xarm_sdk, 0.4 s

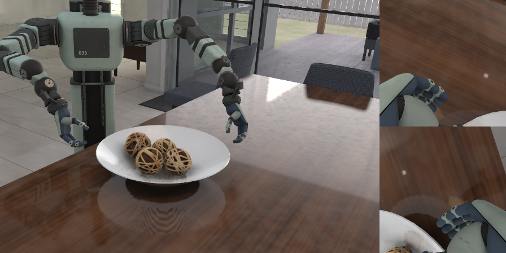R 664 -37 126, 51 83 -20, 9 -29 -95, 40, tips 13 13 104, 17 65 105, 4 66 105, -10 66 102. L 681 462 115, 68 -50 -54, -5 -76 64, 39, tips 13 -13 104, 17 -65 105, 3 -66 105, -11 -66 102. Camera 1929 -2 669, -90 22 -37, 22 97 5
right.set_servo_cartesian([664.2, -36.5, 125.8, -102.0, -12.6, -28.8])
right.set_gripper_position(423)
right.move_thumb(12.8, 12.9, 104.3)
right.move_index(17.4, 65.4, 105.3)
right.move_middle(3.6, 65.6, 105.0)
right.move_ring(-10.5, 66.0, 102.4)
left.set_servo_cartesian([681.1, 462.0, 115.1, 130.1, -32.9, 28.9])
left.set_gripper_position(416)
left.move_thumb(12.6, -13.4, 104.3)
left.move_index(17.3, -65.3, 105.1)
left.move_middle(3.5, -65.6, 105.0)
left.move_ring(-10.7, -66.1, 102.1)

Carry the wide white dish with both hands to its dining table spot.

right.set_servo_cartesian([669.5, -32.0, 113.5, -98.9, -5.4, -34.1])
right.move_index(17.4, 65.6, 105.3)
right.move_middle(3.6, 65.7, 104.9)
right.move_ring(-10.5, 65.8, 102.4)
left.set_servo_cartesian([682.1, 459.9, 109.5, 130.1, -32.9, 28.9])
left.set_gripper_position(420)
left.move_thumb(12.7, -13.1, 104.4)
left.move_index(17.3, -65.5, 105.1)
left.move_middle(3.5, -65.3, 104.5)
left.move_ring(-10.7, -66.4, 102.0)
